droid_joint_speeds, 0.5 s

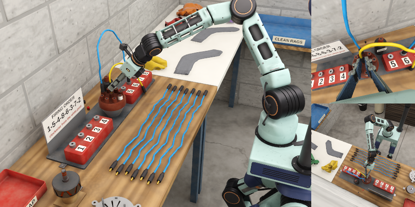R joints -135 -42 -117 99 -76 34 54, 707 -7 157, 64 1 -76, 0 -100 -2, 13. Torso joints 311. Base. Camera 52 1094 924, 32 -76 -56, -93 -38 -2

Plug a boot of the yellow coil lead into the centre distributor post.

[-0.07, -0.10, -0.06, -0.04, -0.03, 0.03, -0.01, 1.00, -0.001, 0.000, 0.000, 0.000]
